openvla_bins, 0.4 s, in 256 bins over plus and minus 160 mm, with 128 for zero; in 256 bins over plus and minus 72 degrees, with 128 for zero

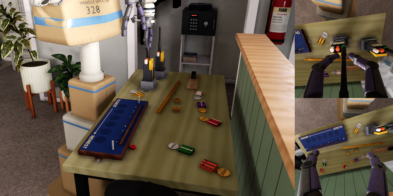R -50 -269 1066, -1 91 41, 50 -36 79, 126, tips 0 -74 146, 0 74 147. L 4 -255 1344, 0 91 42, 28 -40 87, 23, tips 0 20 146, 0 -20 147. Base. Camera 533, 1 -91 -42

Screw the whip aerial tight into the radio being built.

128 128 128 128 128 128 255 128 128 128 128 128 128 128 128 128 128 70 102 48 128 128 128 128 128 128 128 128 128
